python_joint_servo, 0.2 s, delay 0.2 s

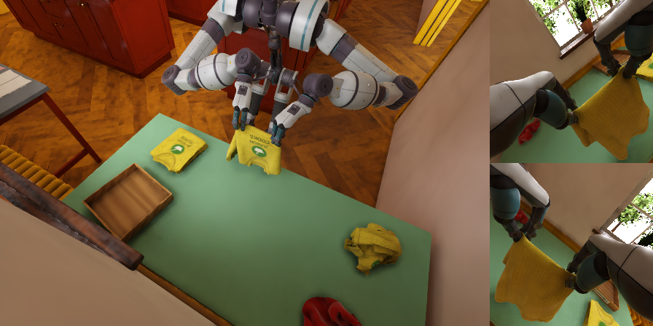R joints 81 16 -64 127 18 -104 64, 598 136 266, 26 7 -96, 94 23 27, 3, tips 21 43 154, 30 66 155, 5 68 155. L joints 39 72 -12 136 51 -64 39, 599 302 267, 26 -6 -96, -94 23 -26, 0, tips 22 -45 154, 32 -66 156, 6 -62 154. Torso joints 485. Base. Camera 1206 466 974, -51 -26 -82, -48 88 2
right.servo_j([1.413, 0.286, -1.119, 2.219, 0.322, -1.816, 1.110])
right.gripper.move(0.003)
right.move_thumb(0.021, 0.043, 0.154)
right.move_index(0.030, 0.066, 0.155)
right.move_middle(0.005, 0.068, 0.155)
left.servo_j([0.685, 1.256, -0.211, 2.380, 0.882, -1.110, 0.675])
left.gripper.move(0.000)
left.move_thumb(0.022, -0.045, 0.154)
left.move_index(0.032, -0.066, 0.156)
left.move_middle(0.006, -0.062, 0.154)
torso.move(0.485)
base.move(0.000, 0.000, 0.000)

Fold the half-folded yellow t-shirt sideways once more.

right.servo_j([1.409, 0.291, -1.113, 2.182, 0.331, -1.785, 1.092])
right.gripper.move(0.000)
right.move_thumb(0.024, 0.069, 0.145)
right.move_index(0.029, 0.049, 0.148)
right.move_middle(0.006, 0.059, 0.151)
left.servo_j([0.729, 1.218, -0.252, 2.343, 0.883, -1.129, 0.643])
left.move_thumb(0.024, -0.070, 0.145)
left.move_index(0.029, -0.048, 0.148)
left.move_middle(0.007, -0.056, 0.151)
